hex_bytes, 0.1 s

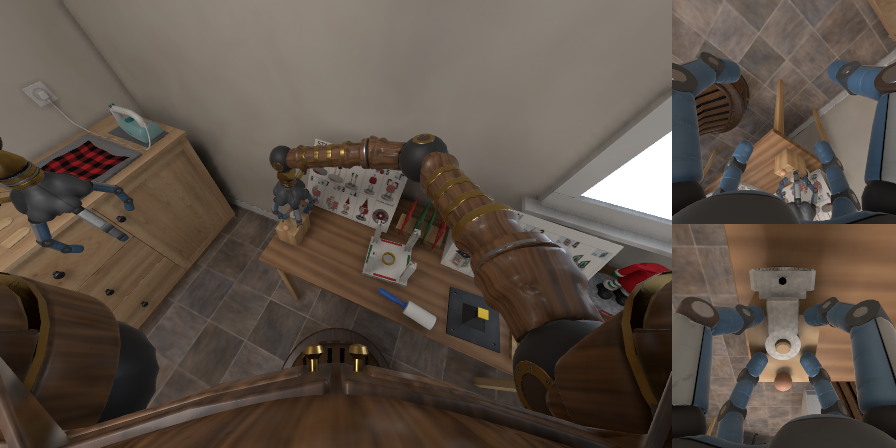R -167 764 547, -1 100 -2, 36 -2 -93, 68, tips 0 -44 179, 43 0 179, 0 44 179, -43 0 179. L -644 526 333, 0 100 0, -89 0 45, 130, tips 0 75 179, 74 0 179, 0 -74 179, -75 0 179. Base. Head 0 57. Camera 869, 0 84 54, 100 0 0

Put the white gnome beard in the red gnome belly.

800800800800800800B558008118007ED8008008007EF800810800800800800800800800800551800800800800800800800800800800800800800800800800800
